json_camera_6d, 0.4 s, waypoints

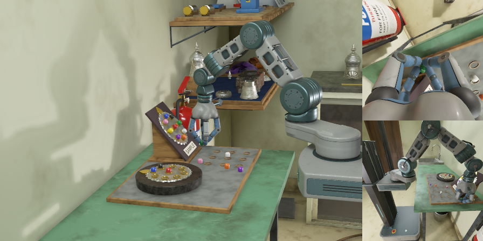R 95 76 2100, 1 95 30, 5 30 -95, 20, tips 0 -16 154, 12 0 152, 0 23 157, -22 0 157. Base. Camera 688, -5 -96 -27
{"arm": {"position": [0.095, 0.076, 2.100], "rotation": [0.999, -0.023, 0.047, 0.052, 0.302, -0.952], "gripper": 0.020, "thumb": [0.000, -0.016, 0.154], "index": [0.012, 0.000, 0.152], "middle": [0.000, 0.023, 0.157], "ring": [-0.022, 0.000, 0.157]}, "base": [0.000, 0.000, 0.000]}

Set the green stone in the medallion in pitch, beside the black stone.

{"arm": {"position": [0.100, 0.044, 2.082], "rotation": [0.999, -0.018, 0.030, 0.034, 0.303, -0.952], "gripper": 0.005, "thumb": [0.000, -0.016, 0.154], "index": [0.012, 0.000, 0.152], "middle": [0.000, 0.013, 0.152], "ring": [-0.012, 0.000, 0.152]}, "base": [0.000, 0.000, 0.000]}
